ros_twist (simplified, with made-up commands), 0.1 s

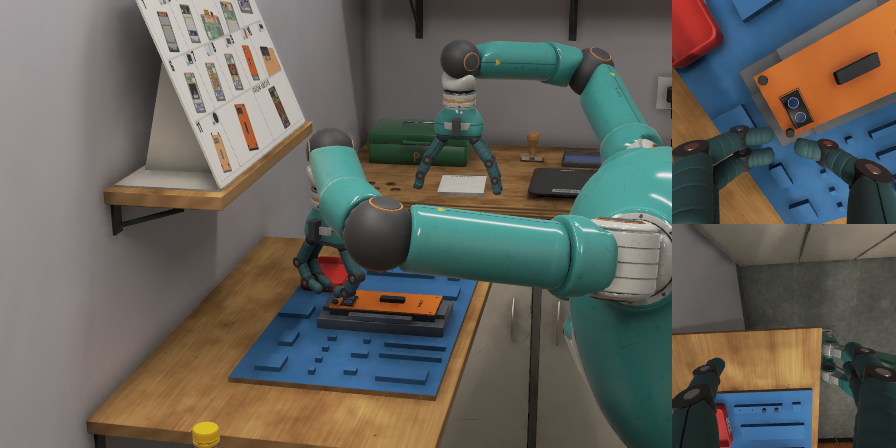R 377 -335 1030, 1 -1 -100, -100 0 -1, 126, tips 0 -75 146, 12 74 147, -12 74 147. L 518 87 959, 3 -2 -100, -87 50 -4, 18, tips 0 19 130, 12 -18 130, -12 -16 131. Base. Camera 89 1681 1602, 24 -92 -30, -97 -25 -2

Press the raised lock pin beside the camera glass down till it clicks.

right_twist: {linear: {x: 0.000, y: 0.000, z: 0.000}, angular: {x: 0.00, y: 0.00, z: 0.00}}
right_gripper: {position: 0.126}
right_thumb: {thumb_x: 0.000, thumb_y: 0.000, thumb_z: 0.000}
right_index: {index_x: 0.000, index_y: 0.000, index_z: 0.000}
right_middle: {middle_x: 0.000, middle_y: 0.000, middle_z: 0.000}
left_twist: {linear: {x: 0.016, y: -0.022, z: -0.022}, angular: {x: 0.06, y: 0.07, z: 0.00}}
left_gripper: {position: 0.019}
left_thumb: {thumb_x: 0.000, thumb_y: 0.000, thumb_z: 0.000}
left_index: {index_x: 0.000, index_y: 0.000, index_z: 0.000}
left_middle: {middle_x: 0.000, middle_y: 0.000, middle_z: 0.000}
cmd_vel: {linear: {x: 0.000, y: 0.000}, angular: {z: 0.00}}
